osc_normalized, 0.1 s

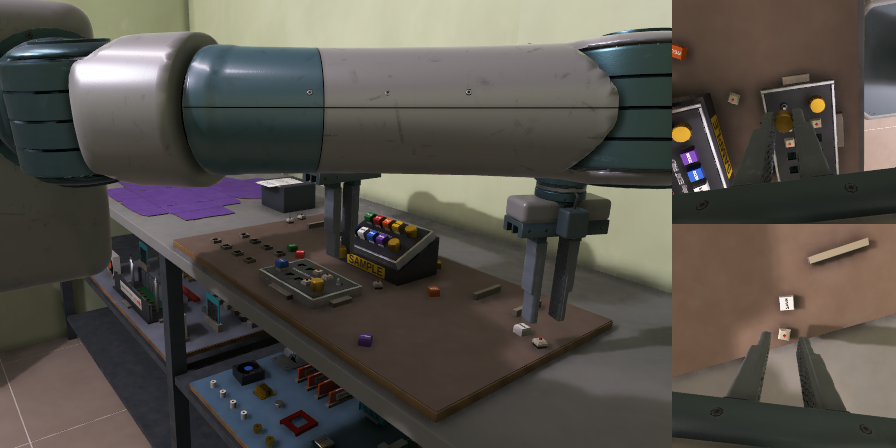R 629 -366 71, 1 0 -100, 90 -43 1, 32. L 508 -55 101, 0 0 -100, -100 0 0, 21. Base. Camera -46 -742 397, 60 75 -28, 79 -61 3

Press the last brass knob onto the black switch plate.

[-0.003, -0.007, -0.014, 0.000, 0.000, 0.000, 0.51, 0.000, 0.000, -0.050, 0.000, 0.000, 0.000, 0.83, 0.000, 0.000, 0.000]
